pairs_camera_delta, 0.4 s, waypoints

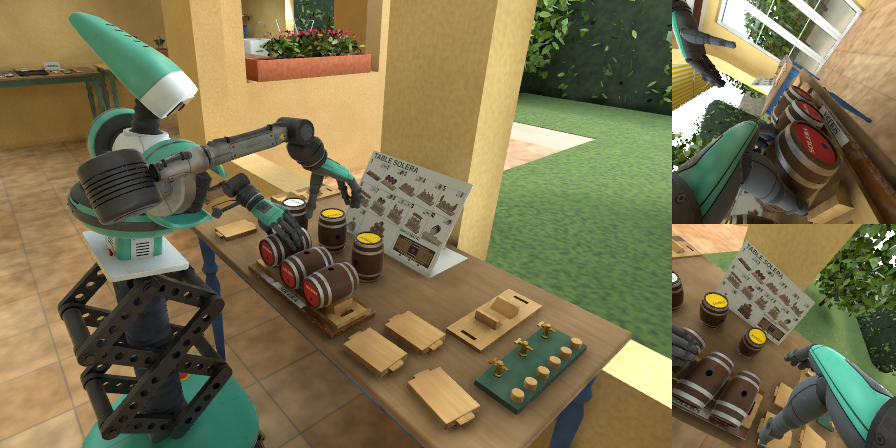R -14 -39 995, -2 90 44, 78 -27 57, 96, tips 15 -12 123, 21 106 124, 4 106 125, -13 107 122, -28 104 102. L -145 56 1241, 46 80 40, -60 -5 80, 88, tips 16 9 124, 21 -95 125, 4 -95 126, -12 -92 121, -28 -90 109. Base. Camera 712, 2 -90 -44

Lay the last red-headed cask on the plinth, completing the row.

R: position x=+0 y=+0 z=+0 | L: position x=-1 y=+14 z=+7 rotation rx=+0.8 ry=+0.6 rz=-0.1 grip=-15 thumb thumb_x=-3 thumb_y=-45 thumb_z=+1 index index_x=+0 index_y=+29 index_z=-1 middle middle_x=+0 middle_y=+14 middle_z=-2 ring ring_x=+0 ring_y=+7 ring_z=+0 little little_x=+0 little_y=+0 little_z=+0 | base forward=+0 left=+0 turn_left=+0.0
